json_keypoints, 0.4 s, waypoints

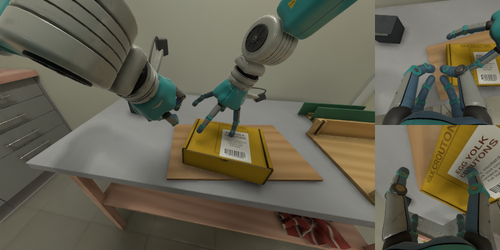R 494 48 115, 14 39 -91, -94 33 0, 126, tips 0 -73 123, 73 0 123, 0 73 123, -73 0 123. L 406 147 170, 70 0 -71, 50 -72 49, 18, tips 0 16 123, 15 0 123, 0 -16 123, -16 0 123. Base. Head 17 35. Camera 159 26 321, 78 24 -58, 30 -96 0
{"right": {"points": [477.5, 1.7, 224.7, 562.7, 23.7, 115.1, 425.0, 72.6, 115.3], "thumb": [0.0, -73.1, 123.0], "index": [73.1, 0.0, 123.2], "middle": [0.0, 72.8, 123.2], "ring": [-72.7, 0.0, 123.2]}, "left": {"points": [321.6, 147.2, 255.4, 415.3, 133.5, 179.3, 396.3, 160.9, 160.5], "thumb": [0.0, 15.5, 122.9], "index": [15.4, 0.0, 122.7], "middle": [0.0, -16.1, 123.3], "ring": [-15.5, 0.0, 122.7]}, "base": [0.0, 0.0, 0.000], "head": [0.300, 0.619]}

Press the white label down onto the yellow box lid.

{"right": {"points": [474.5, 0.2, 230.4, 559.5, 23.5, 121.0, 421.7, 72.0, 121.7], "thumb": [0.0, -73.9, 122.7], "index": [73.0, 0.0, 123.4], "middle": [0.0, 72.7, 123.3], "ring": [-73.1, 0.0, 123.3]}, "left": {"points": [324.8, 150.0, 255.6, 418.4, 136.5, 179.3, 399.4, 163.9, 160.7], "thumb": [0.0, 15.4, 122.8], "index": [15.0, 0.0, 122.7], "middle": [0.0, -16.2, 123.3], "ring": [-16.2, 0.0, 123.1]}, "base": [0.1, 0.0, 0.000]}
